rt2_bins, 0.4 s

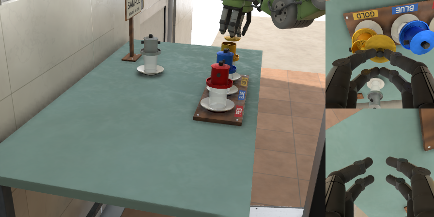R 219 -475 149, 9 -7 -99, 57 82 0, 22, tips 18 -19 147, 18 19 147, -18 19 146, -18 -19 147. L 293 -225 210, 10 -2 -99, 36 93 2, 9, tips 18 13 146, 18 -13 146, -18 -6 144, -18 7 144. Base. Camera 496 1211 557, 2 -91 -42, -100 -3 2

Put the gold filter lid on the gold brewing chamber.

0 128 128 128 128 128 128 211 128 128 128 128 128 128 128 128 128 128 128 128 130 99 117 128 128 128 255 128 128 128 128 128 128 128 128 128 128 128 128 128 128 128
